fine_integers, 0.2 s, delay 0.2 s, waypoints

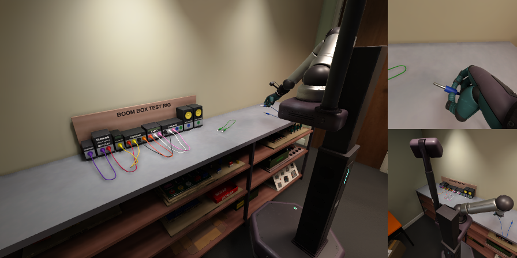R 469 -264 120, 17 38 -91, 83 -55 -8, 0, tips 18 36 105, 19 57 107, 7 45 62, -10 44 55, -22 42 51. Base. Camera -300 990 515, 75 -54 -38, -59 -81 -3
46901,-26445,12017,-25084,-13096,-4832,36,1772,3557,10549,1862,5684,10719,663,4502,6195,-1024,4359,5541,-2249,4177,5081,0,0,0

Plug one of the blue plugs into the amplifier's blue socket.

49462,-14607,16309,-27481,-6336,-6152,0,2179,6237,8648,2458,3181,8819,663,4501,6295,-1070,4396,5539,-2149,4190,5074,-2,16,-1
